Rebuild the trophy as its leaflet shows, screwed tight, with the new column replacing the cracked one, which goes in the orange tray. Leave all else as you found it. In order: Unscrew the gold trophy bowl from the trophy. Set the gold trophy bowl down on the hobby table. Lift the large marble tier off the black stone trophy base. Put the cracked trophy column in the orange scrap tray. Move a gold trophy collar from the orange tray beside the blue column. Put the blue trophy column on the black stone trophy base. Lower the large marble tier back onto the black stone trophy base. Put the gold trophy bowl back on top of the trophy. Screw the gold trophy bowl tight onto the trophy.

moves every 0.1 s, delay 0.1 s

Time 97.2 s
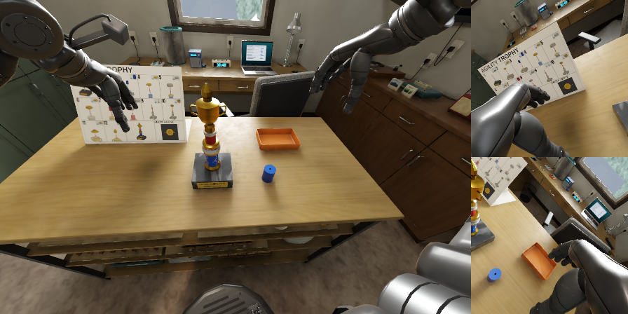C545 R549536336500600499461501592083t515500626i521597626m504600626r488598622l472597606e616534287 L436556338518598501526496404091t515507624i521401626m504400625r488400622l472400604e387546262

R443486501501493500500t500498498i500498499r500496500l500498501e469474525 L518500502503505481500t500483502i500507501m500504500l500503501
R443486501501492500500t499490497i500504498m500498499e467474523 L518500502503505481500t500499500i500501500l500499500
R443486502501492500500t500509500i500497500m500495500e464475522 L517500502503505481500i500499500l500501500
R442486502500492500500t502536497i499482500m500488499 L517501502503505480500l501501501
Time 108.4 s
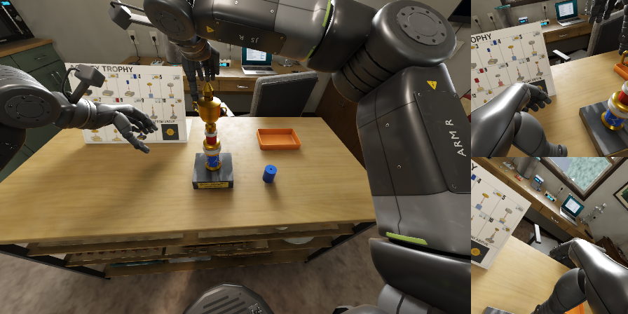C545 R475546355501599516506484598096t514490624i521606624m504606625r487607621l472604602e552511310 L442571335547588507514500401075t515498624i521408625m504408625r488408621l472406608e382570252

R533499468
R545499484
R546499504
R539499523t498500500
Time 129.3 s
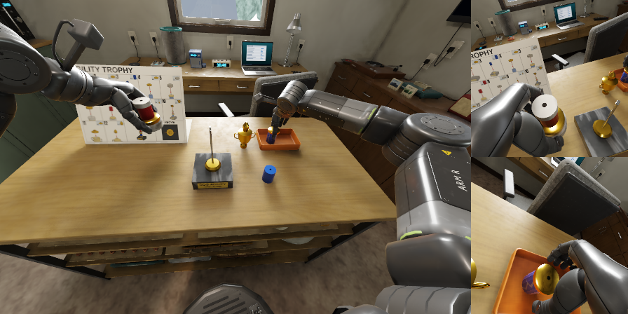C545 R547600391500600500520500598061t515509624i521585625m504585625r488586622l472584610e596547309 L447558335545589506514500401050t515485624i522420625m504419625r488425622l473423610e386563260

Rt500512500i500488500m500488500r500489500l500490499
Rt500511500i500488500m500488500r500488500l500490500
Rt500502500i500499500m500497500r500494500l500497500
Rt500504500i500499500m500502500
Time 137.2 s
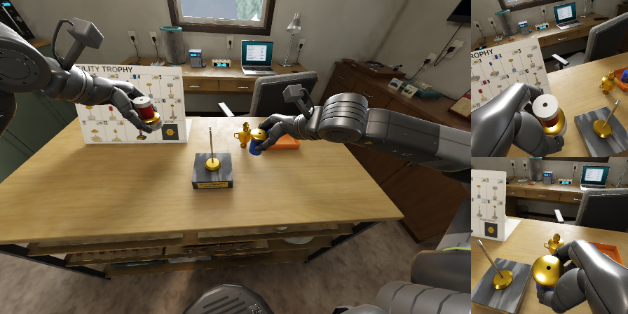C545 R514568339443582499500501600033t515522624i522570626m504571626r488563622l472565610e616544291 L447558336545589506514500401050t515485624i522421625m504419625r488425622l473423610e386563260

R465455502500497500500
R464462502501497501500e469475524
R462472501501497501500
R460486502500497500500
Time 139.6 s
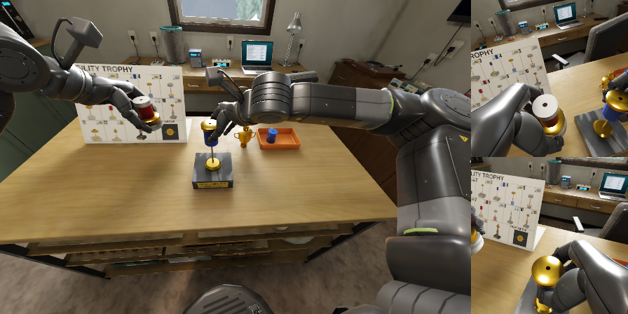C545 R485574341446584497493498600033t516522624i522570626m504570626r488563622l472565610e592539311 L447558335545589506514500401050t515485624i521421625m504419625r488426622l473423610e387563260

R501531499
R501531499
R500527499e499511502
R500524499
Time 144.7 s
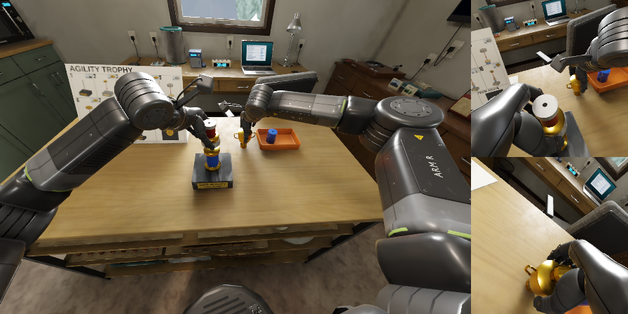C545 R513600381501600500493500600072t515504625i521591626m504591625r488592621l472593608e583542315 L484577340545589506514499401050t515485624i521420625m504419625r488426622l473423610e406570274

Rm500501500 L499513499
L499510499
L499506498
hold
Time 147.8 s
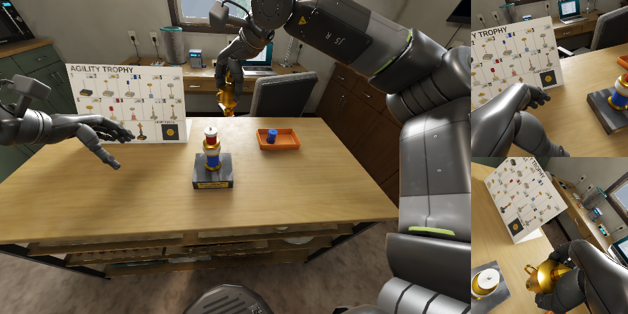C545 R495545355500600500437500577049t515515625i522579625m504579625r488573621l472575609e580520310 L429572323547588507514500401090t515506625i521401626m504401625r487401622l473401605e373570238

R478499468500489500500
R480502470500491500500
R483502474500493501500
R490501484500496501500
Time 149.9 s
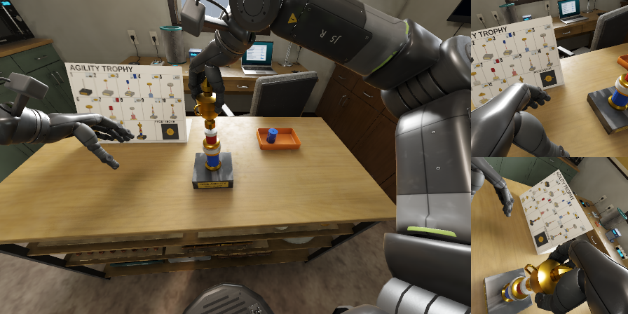C545 R485548341501600500425500566049t516516624i522579625m504579625r488573621l472575609e578520311 L429571323546588507514500401090t515506625i521401626m504401625r487401622l473401605e373570238

hold
hold
L500499499
hold
hold
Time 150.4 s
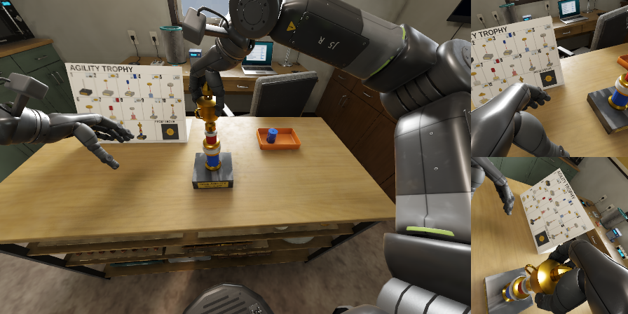C545 R485549341501600500425500566049t516515624i522579625m504579625r488573621l472575609e578521311 L429571323546588507514500401090t515506625i521401626m504401625r487401622l473401605e373570238

R501500499t500510499i499494500m500497500
R501500499500499500500t500499500i500499500m500499500
Ri500501500m500501500r500501500l500501500
R501500499500500500500t500499500i500501500m500502500r500502500l500502500
Rt500499500i500502500m500503500r500503500l500503500
Rt500498500i500503500m500503500r500504500l500504500
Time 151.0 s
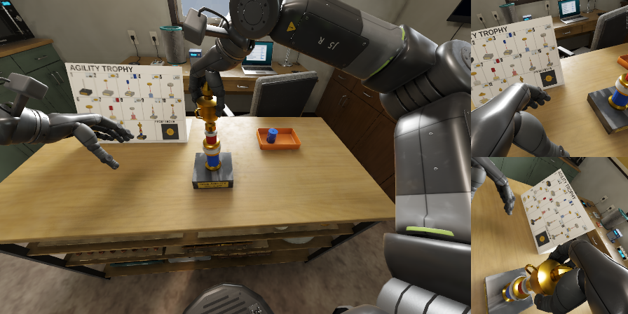C545 R485550341501600500424501565053t516513624i522581625m504581626r487574621l472576609e578521311 L429571323546588507514500401090t515506625i521401626m504401625r487401622l473401605e373570238

Rt500491500i500508500m500508500r500513500l500512500
R500497499501500500500t500487500i500513500m500512500r500518500l500517498
R499490501503500503500t500484500i499516500m500516500r500521500l500518495
R497484502506500507500t500483499i499516499m500517500r500519500l500515494
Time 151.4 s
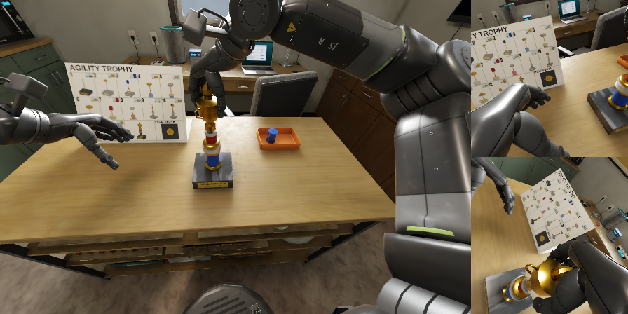C545 R484548341500600502424499565079t516500624i522595626m504594626r487593622l472595607e578521311 L429571323546588507514500401090t515506625i521401626m504401625r487401622l473401605e373570238

R494487500507500509500t500487499m500513500r500511500
R491494496507500509500i500505499r500507500l499507496
R484499493
R476499492e483493503
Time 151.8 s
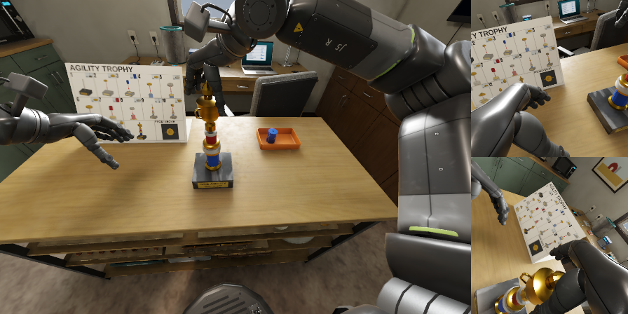C545 R480545341489599510425485565096t516488623i521605624m504606626r487606622l472601604e579521311 L429571323546588507514500401090t515506625i521401626m504401625r487401622l473401605e373570238

R465499498e469489505
R459499508e462493507
R465500523
R477500535
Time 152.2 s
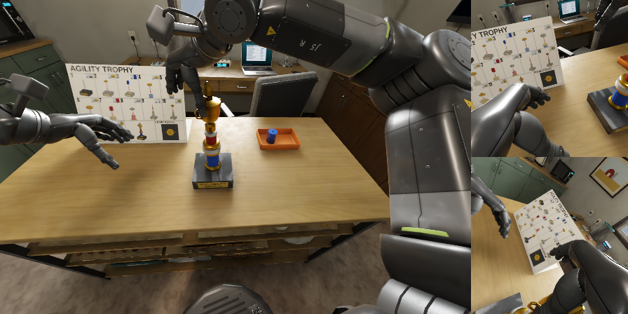C545 R467545342489599510425485565096t516487623i521605624m504606626r487607622l472601604e566519314 L429572323546588507514500401090t515506625i521401626m504401625r487401622l473401605e373570238

R497498543501500501500
R515499541t499501501
R533498531t499502501
R542499516
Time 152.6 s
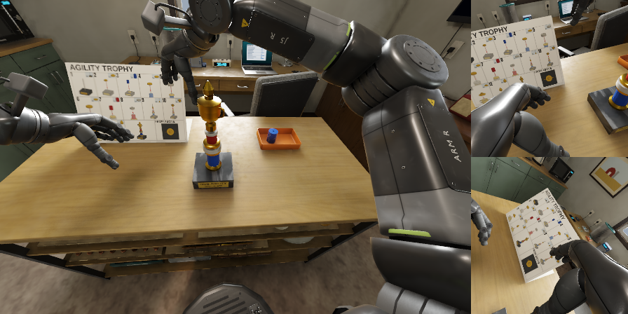C546 R469545359489599510425485565096t516487623i521606624m504607626r487607622l472601604e565522315 L429571323546588507514500401090t515506625i521401626m504401625r487401622l473401605e374570238

R545498496t498501500
R540499478
R526498463t498499499e533497488
R510499456t499498499
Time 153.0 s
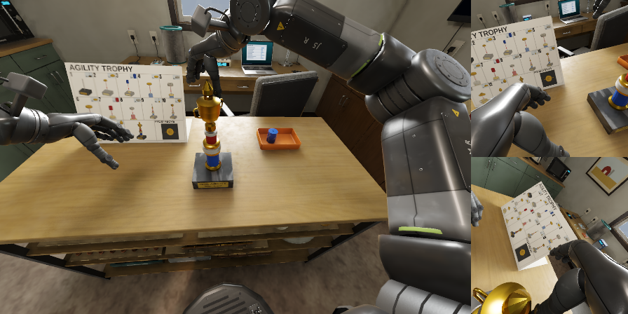C546 R483545355488599511425484565096t515490624i521606624m504607626r487607622l472601604e580524312 L429571322546588507514500401090t515506625i521401626m504401625r487401622l473401605e373570238

R489499457t499497499
R473500464t500497499
R460500481t501497499
R456500498t502498499
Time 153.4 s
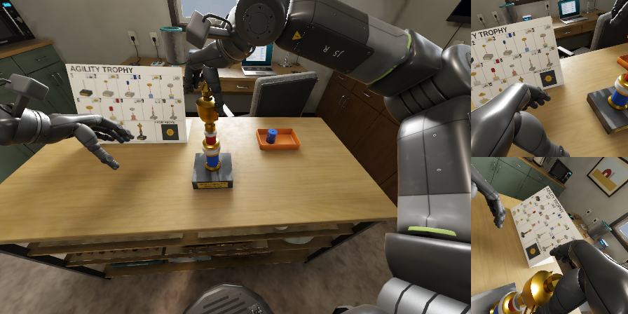C545 R477546340489599511425484564096t513488622i521606624m504607626r487607622l472601604e575520312 L429572323546588507514500401090t515506625i521401626m504401625r487401622l473401605e373570238

R461500517
R472499531t503502500
R490499541t502503501
R508499543t502505502
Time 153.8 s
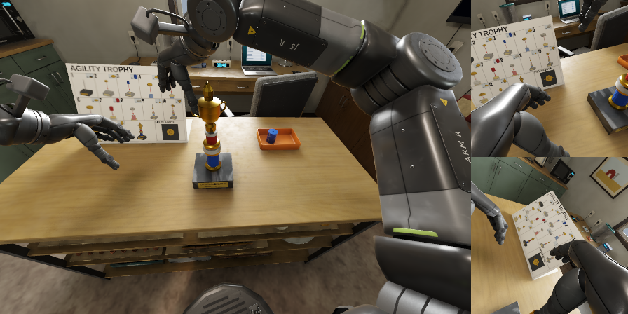C545 R463546348489599510425485565096t516486622i521606624m504607626r487607622l472601604e562521315 L429572323546588507514500401090t515506625i521401626m504401625r487401622l473401605e374570238

R527499535t500505502e515509501
R540498523e527506498
R546498503t498503500
R543498485t497501500
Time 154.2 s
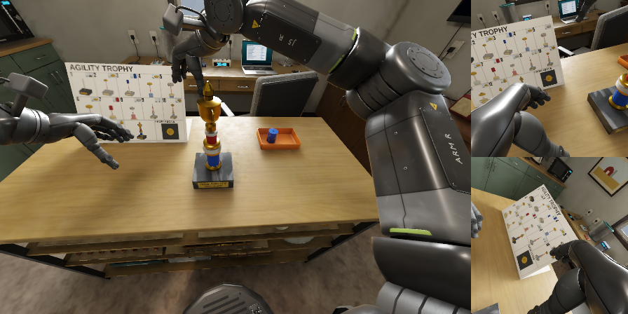C546 R474546361489599510425485565096t518492624i521606624m504607626r487607622l472602604e572524314 L429571323546588507514500401090t515506625i521401626m504401625r487401622l473401605e374570238

R532499467
R517499458
R495499455
R478499461t500499499
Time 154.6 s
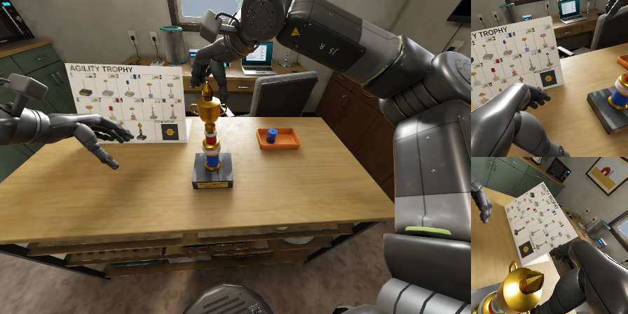C545 R483546346488599511425484565096t514493624i521606624m504607626r487607622l472602604e582524311 L429571323546588507514500401090t515506625i521401626m504401625r487401622l473401605e373570238

R463499474e472486504
R456500491t502499500
R458499511
R467500527t503501501
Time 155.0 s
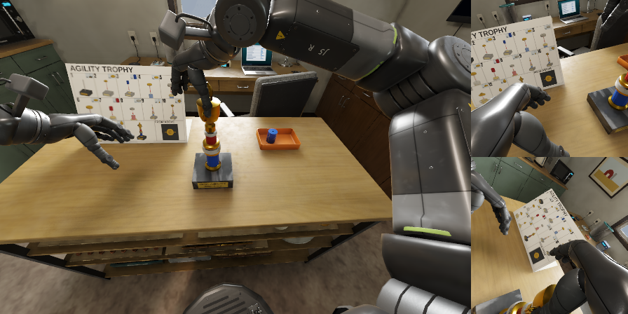C545 R468546342489599510425485564096t515491623i521606624m504607626r487607622l472602604e568519314 L429572323546588507514500401090t515506625i521401626m504401625r487401622l473401605e373570238

R484499539t502501500
R502499543
R522498538t500501500
R536499528
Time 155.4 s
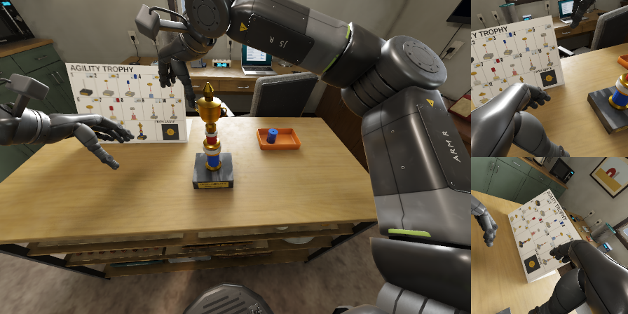C545 R465546356489599510425485565096t517491623i521606624m504607626r487607622l472602603e563523316 L429572323546588507514500401090t515506625i521401626m504401625r487401622l473401605e374570238

R545499509
R545499491t498500500
R536498472t498500500e539499488
R523499461
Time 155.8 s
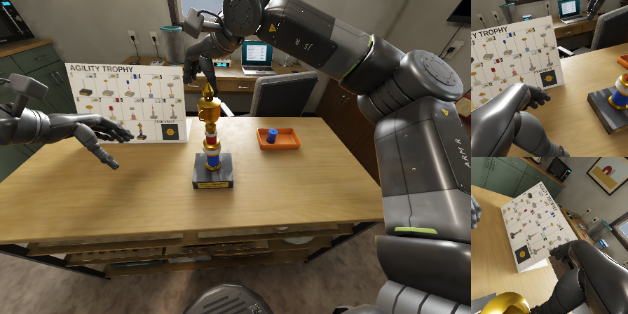C545 R481546358489599511425484565096t517493623i521606624m504607626r487607622l472602603e578525313 L429572323546588507514500401090t515506625i521401626m504401625r487401622l473401605e373570238

R502499456t499499500
R484500458
R467499470
R458500484l500502499
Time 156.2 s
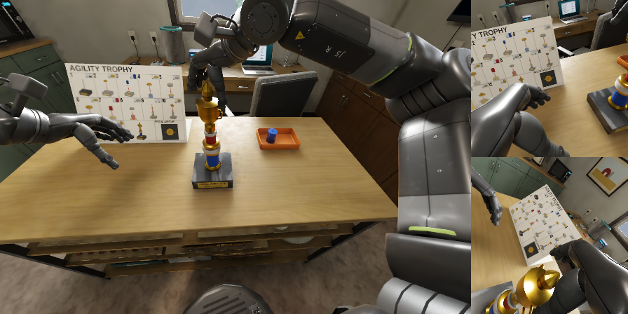C545 R480546342488599511425484564096t514492624i521606624m504607626r487607622l472603603e578521312 L429571323546588507514500401090t515506625i521401626m504401625r487401622l473401605e373570238

R456499505
R462499522t502501500
R478499536t502501500
R495500543
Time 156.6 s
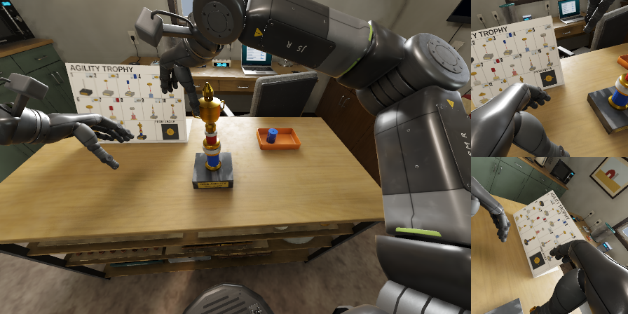C545 R463546348489599510425485565096t516491623i521606624m504607626r487607622l472604602e563521315 L429572323546588507514500401090t515506625i521401626m504401625r487401622l473401605e374570238

R516499541e503508503
R532499532e518506500
R544498515
R546499498
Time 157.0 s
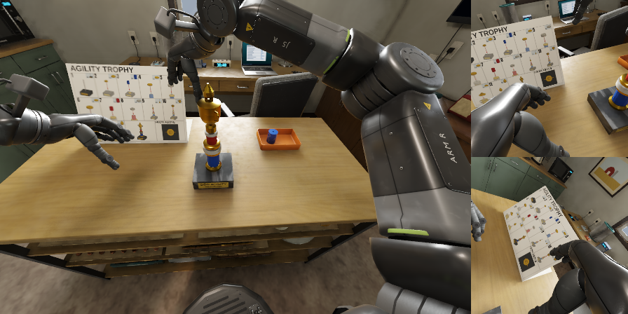C545 R473547361489599510425485565096t517492623i521606624m504607626r487607622l472604602e569524315 L429572323546588507514500401090t515506625i521401626m504401625r487401622l473401605e374570238

R539498478t498500500
R528499464
R509499456
R491499456
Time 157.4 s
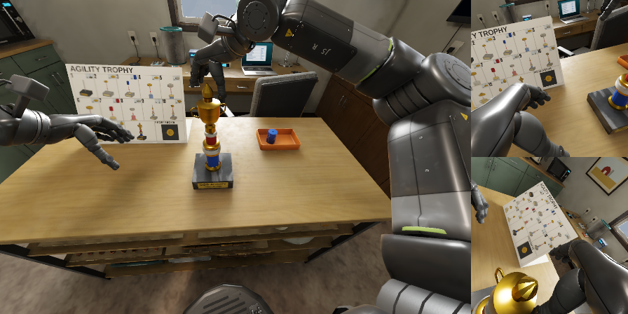C545 R484547351488599511425484565096t515494624i521606624m504607626r487607622l472604602e582525311 L429572323546588507514500401090t515506625i521401626m504401625r487401622l473401605e373570238

R472499466
R462500479
R464500492t502499500
R476499499
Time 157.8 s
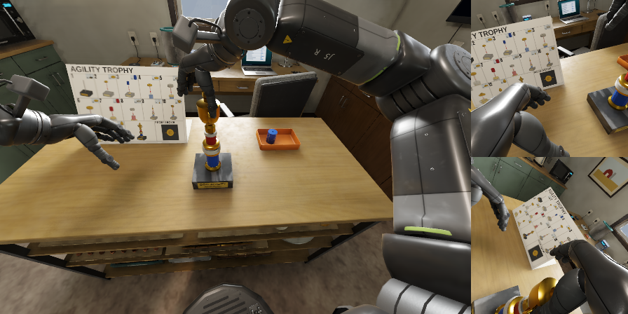C545 R473547340489599511425485564096t514491623i521606624m504607626r487607622l472604602e572521313 L429572323546588507514500401090t515506625i521401626m504401625r487401622l473401605e373570238

R494498498t503501500e495495499
R510498494500500500500
R525498494497498497500
R535500498494497494500t500498501
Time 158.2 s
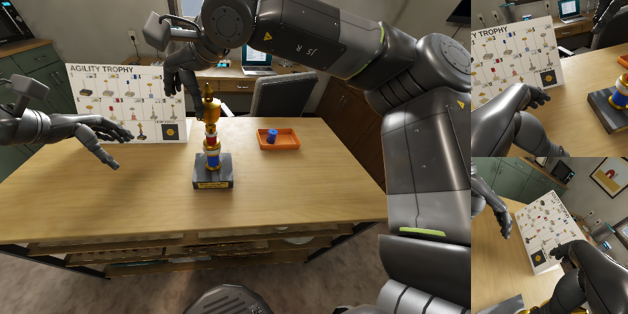C545 R474547339491599509424487564096t516492623i521606624m504607626r487607622l472604602e574520312 L429572323546588507514500401090t515506625i521401626m504401625r487401622l473401605e374570238

R533506504493496492500t499497500
R526513508494496492500t499497500
R514511506496497494500
hold
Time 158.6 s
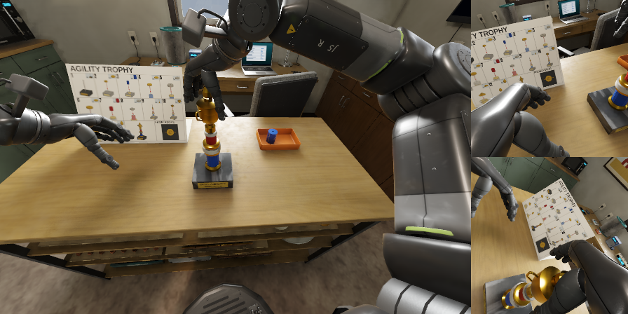C545 R484550341500600501421499561096t515488623i521606624m504607626r487607622l472604602e578523312 L429572323546588507514500401090t515506625i521401626m504401625r487401622l473401605e373570238

R501499499
R501498499500500500500
hold
hold
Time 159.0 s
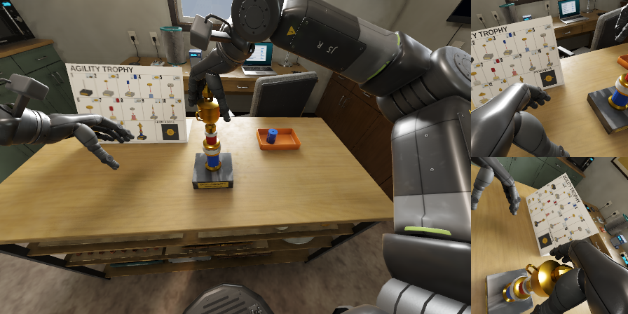C545 R484550341501600500420500560096t515488623i521606624m504607626r487607622l472604602e578523312 L429572323546588507514500401090t515506625i521401626m504401625r487401622l473401605e373570238

Rt500505501i500495501m500494499r500495500l500496502
R500498500t500511501i500489501m500489499r500489500l500492504
Rt500513501i500488501m500489500r500489500l500492504
Rt499513500i500489500m500488500r500489500
Rt499512500i500489500m500488500r500489500l500494503
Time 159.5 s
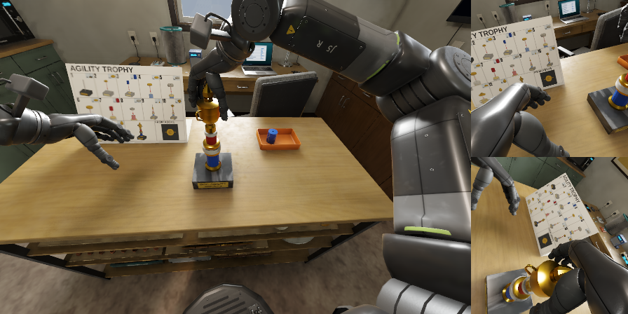C545 R484550341501600500420500561080t516500624i521594626m504596625r487596622l472597606e578523312 L429572323546588507514500401090t515506625i521401626m504401625r487401622l473401605e373570238

Rt500513500i500489500m500488500r500489500l500490503
R501499499t500513500i500489500m500488500r500489500l501486502
Rt500511500i500489500m500488500r500488500l501486501
Rt500499500i500501500m500501500r500495500l500494500
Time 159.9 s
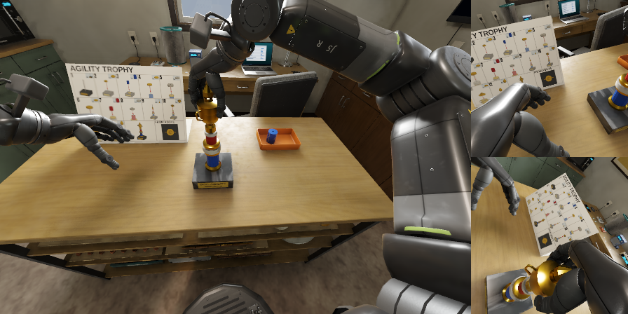C545 R484550341501600500420500560052t515513625i521580626m504580625r487582622l473583609e578523312 L429572323546588507514500401090t515506625i521401626m504401625r487401622l473401605e373570238

Rt500506499i500499499m500503499
Rt501514498i500495499m500501499
Rt501518497i500492499m500497499
Rt501516498
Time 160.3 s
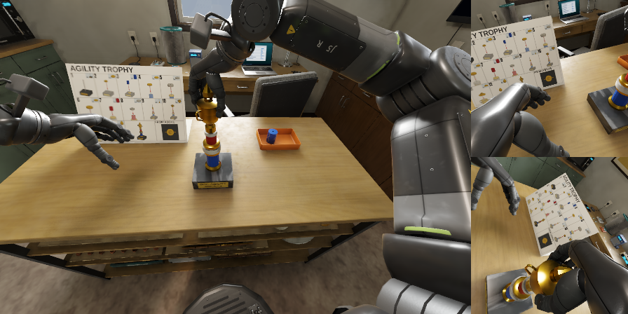C545 R484550341501600500420500560050t515515624i521580625m504581625r487578622l472580609e578523312 L429572323546588507514500401090t515506625i521401626m504401625r487401622l473401605e373570238

R500498500500502500500t501519497i499488499m500494500r500496500l500497500
R500498500500513500500l500496500
R500499500500526500500
R500499500501534500500
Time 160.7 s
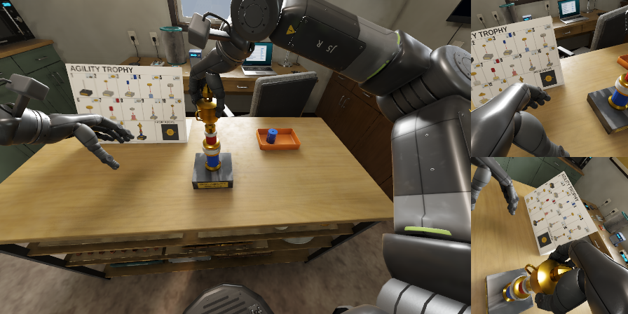C545 R484550341500600500427501568049t515515624i521579625m504579625r487575622l472576609e577521312 L429572323546588507514500401090t515506625i521401626m504401625r487401622l473401605e373570238

R501499500501535500500
R501499500500534500500e481480495
R501499500500535500500
R501499500500535500500
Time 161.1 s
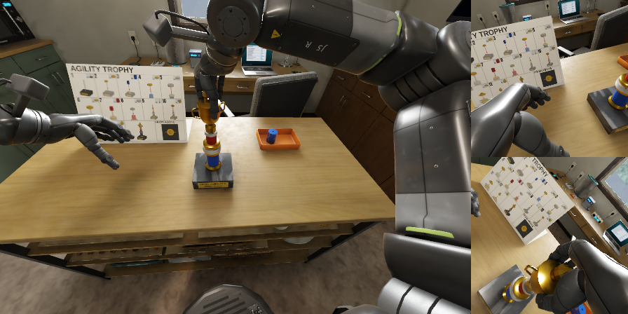C545 R484550341500600500466500594049t514515624i521579625m504579625r487575622l472576609e570513310 L429572323546588507514500401090t515506625i521401626m504401625r487401622l473401605e373570238

R501499500501533499500
R502498500500522499500
Rt505519497
R503499500500502500500
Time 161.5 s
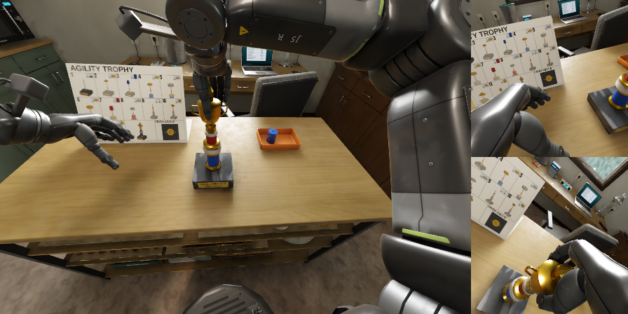C545 R484550341501600500502500600049t513515624i521579626m504580625r487574622l472576609e563509309 L429572323547588507514500401090t515506625i521401626m504401625r487401622l473401605e374570238

hold
R502499499
hold
Rt502510499i499495499m500497499
Rt500499500i500499500m500499500
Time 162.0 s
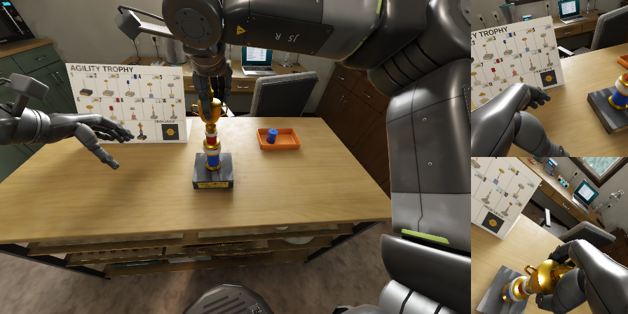C545 R484550341501600500502500600050t514515624i522579625m504580625r487574622l472576609e563509309 L429572323546588507514500401090t515506625i521401626m504401625r487401622l473401605e374570238

Ri500501500m500501500r500501500l500501500
Rt500498500i500502500m500502500r500502500l500502500
Rt500499500i500502500m500503500r500503500l500503500
Rt500498500i500503500m500503500r500504500l500504500
Rt501492500i500508500m500508500r500513500l500512499
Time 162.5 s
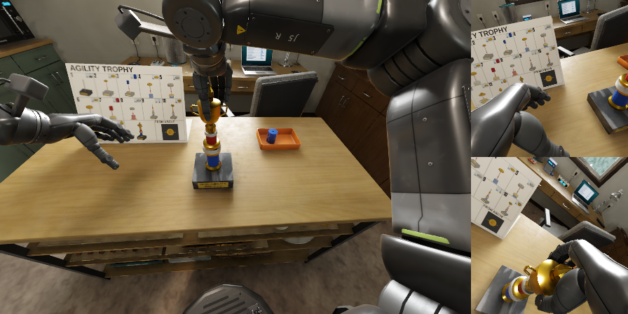C545 R485550341501600500503500600055t514512624i522582626m504583625r487577622l472579610e563509309 L429572323546588507514500401090t515506625i521401626m504401625r487401622l473401605e373570238

Rt501487500i499512500m500512500r500517500l500515498
R501491499t501484500i499516500m500516500r500519499l500517496
R501477499t500484499i499513500m500516500r500517499l500514494
R501462499t500489499i500509499
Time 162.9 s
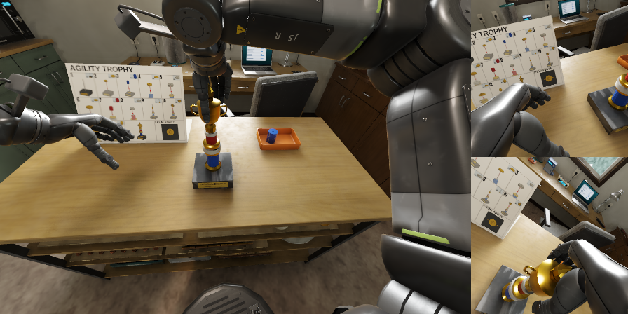C545 R485548341501600500503500600085t515497624i521598626m504597626r487596622l472596606e562508308 L429572323546588507514500401090t515506625i521401626m504401625r487401622l473401605e373570238

R503451499i500504499
R513453496e505483486
R531464492l499504498
R546477489
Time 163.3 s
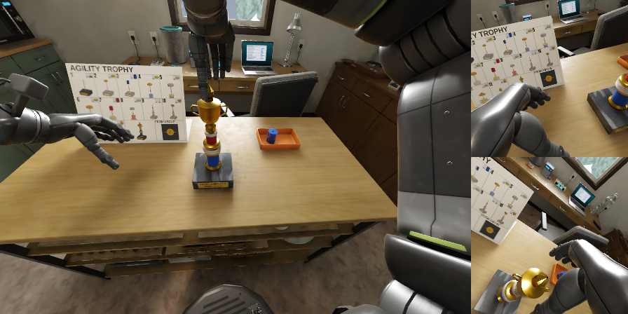C545 R490530339501600500503500600096t515489623i521604625m504605626r487605621l473600605e565501303 L429572323547588507514500401090t515506625i521401626m504401625r487401622l473401605e374570238

R554485487
R550491488
R540494490
R526496493
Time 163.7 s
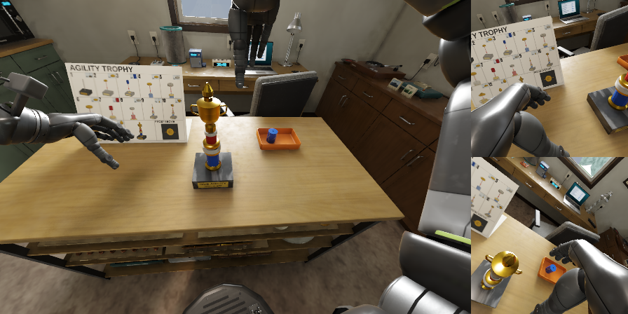C545 R506526335500600501503499600096t515489623i521604625m504605626r487605621l472603603e581504299 L429571323546588507514500401090t515506625i521401626m504401625r487401622l473401605e373570238

hold
R503499498
hold
hold
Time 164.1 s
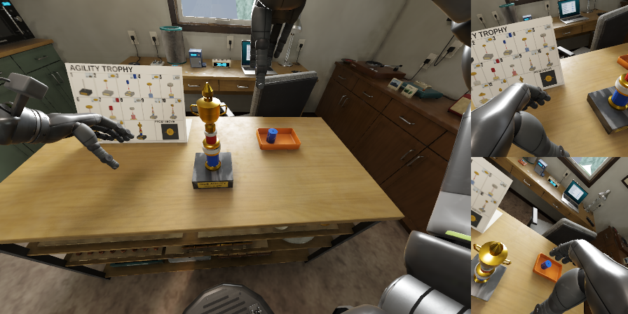C545 R511525334501600500503500600096t515489623i521604625m504605626r487605621l472603603e584504298 L429571323546588507514500401090t515506625i521401626m504401625r487401622l473401605e373570238

hold
hold
hold
hold
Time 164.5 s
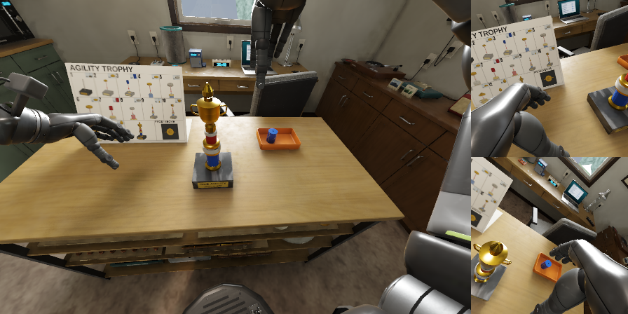C545 R511525334501600500503500600096t515489623i521604625m504605626r487605621l472603603e584504298 L429571323546588507514500401090t515506625i521401626m504401625r487401622l473401605e373570238

hold
hold
hold
hold
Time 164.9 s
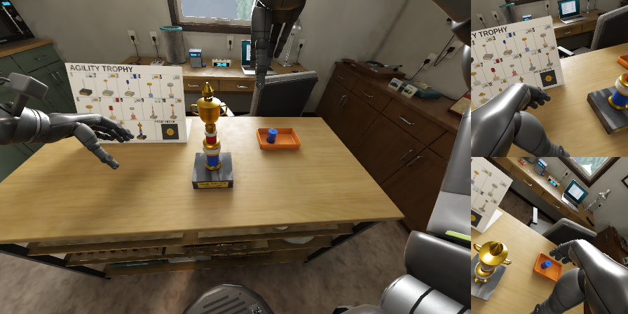C545 R511525334501600500503500600096t515489623i521604625m504605626r487605621l472603603e584504298 L429571323546588507514500401090t515506625i521401626m504401625r487401622l473401605e373570238

done
